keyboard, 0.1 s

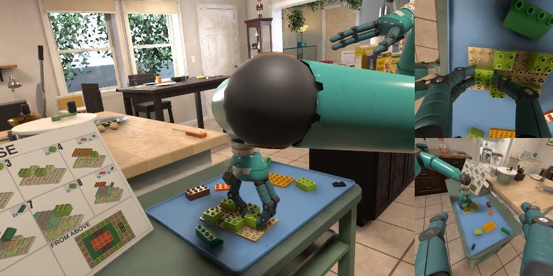R 373 9 762, -91 37 -17, -25 -18 95, 126, tips 0 -75 146, 12 74 147, -12 74 147. L 68 345 573, 4 100 -2, -75 5 66, 25, tips 0 21 144, 12 -21 146, -12 -21 146. Base. Camera 1182, -3 27 96, 99 10 0

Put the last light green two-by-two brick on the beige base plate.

L> f2 s1 x14
